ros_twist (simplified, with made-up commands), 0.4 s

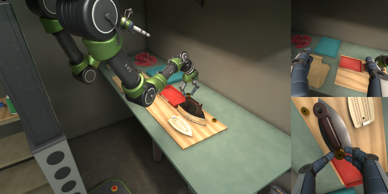R 648 -101 1042, -1 1 -100, -89 45 1, 24, tips 0 -22 145, 12 19 146, -12 19 146. L 550 223 1359, 82 0 -58, 0 -100 1, 126, tips 0 75 145, 12 -74 147, -12 -74 147. Base. Camera -109 -708 1646, 49 68 -55, 79 -61 -4

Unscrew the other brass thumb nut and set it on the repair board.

right_twist: {linear: {x: -0.003, y: -0.002, z: -0.001}, angular: {x: -0.01, y: -0.01, z: -2.03}}
right_gripper: {position: 0.018}
right_thumb: {thumb_x: 0.000, thumb_y: 0.008, thumb_z: 0.003}
right_index: {index_x: 0.000, index_y: -0.009, index_z: 0.002}
right_middle: {middle_x: 0.000, middle_y: -0.009, middle_z: 0.002}
left_twist: {linear: {x: 0.001, y: 0.001, z: 0.000}, angular: {x: 0.00, y: 0.00, z: 0.00}}
left_gripper: {position: 0.126}
left_thumb: {thumb_x: 0.000, thumb_y: 0.000, thumb_z: 0.000}
left_index: {index_x: 0.000, index_y: 0.000, index_z: 0.000}
left_middle: {middle_x: 0.000, middle_y: 0.000, middle_z: 0.000}
cmd_vel: {linear: {x: 0.000, y: 0.000}, angular: {z: 0.000}}
